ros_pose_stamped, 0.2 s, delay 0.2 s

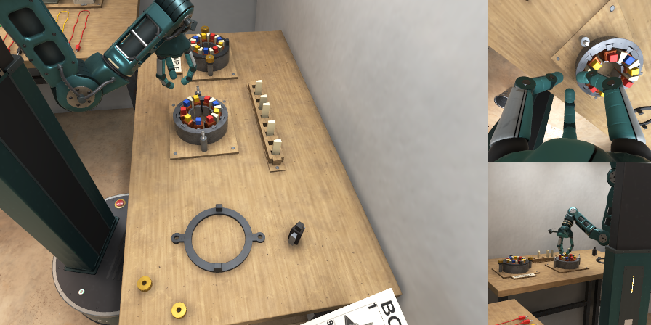R 256 234 127, 0 1 -100, 58 -82 -1, 26, tips 0 -21 152, 19 11 152, -19 11 153. Base. Camera 510 -456 665, -4 62 -78, 99 13 5
pose: {position: {x: 0.2559, y: 0.2344, z: 0.1266}, orientation: {x: -0.953, y: -0.303, z: 0.001, w: 0.004}}
gripper: {position: 0.0264}
thumb: {thumb_x: 0.0000, thumb_y: -0.0210, thumb_z: 0.1523}
index: {index_x: 0.0188, index_y: 0.0109, index_z: 0.1524}
middle: {middle_x: -0.0188, middle_y: 0.0108, middle_z: 0.1528}
base: {forward: 0.0000, left: 0.0000, turn_left: 0.000}

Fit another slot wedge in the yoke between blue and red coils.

pose: {position: {x: 0.3777, y: 0.2548, z: 0.1250}, orientation: {x: -0.947, y: -0.320, z: -0.008, w: 0.005}}
gripper: {position: 0.0266}
thumb: {thumb_x: 0.0000, thumb_y: -0.0204, thumb_z: 0.1523}
index: {index_x: 0.0187, index_y: 0.0110, index_z: 0.1521}
middle: {middle_x: -0.0183, middle_y: 0.0113, middle_z: 0.1529}
